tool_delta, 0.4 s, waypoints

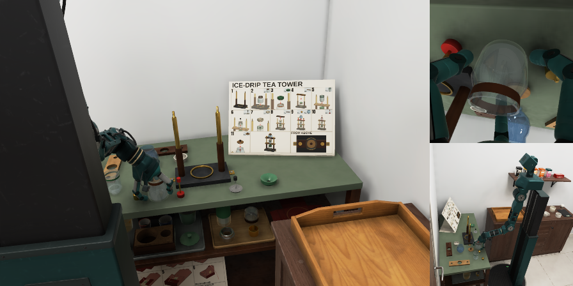R -251 708 1011, 13 94 31, -92 0 40, 84, tips 0 -50 153, 44 25 152, -44 25 153. Base. Camera 743, -3 47 88, 100 7 0

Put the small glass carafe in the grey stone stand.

R500500500500499499486t500508500i494497500m505496500 B500500500
